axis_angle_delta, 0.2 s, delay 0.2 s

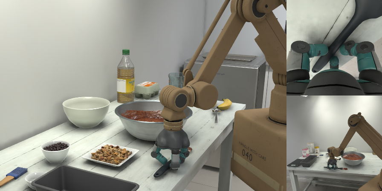R 570 113 9, 0 0 -100, -74 67 0, 28, tips 0 -26 108, 21 12 108, -21 12 108. Camera 1008 1111 509, -31 -92 -25, -95 32 2

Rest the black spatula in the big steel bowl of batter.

position: 0.0 1.6 6.6; rotation: 0.54 -0.48 0.69 0.7; gripper: 1.1; thumb: 0.0 0.4 -0.1; index: -0.4 -0.2 -0.2; middle: 0.3 -0.2 -0.1
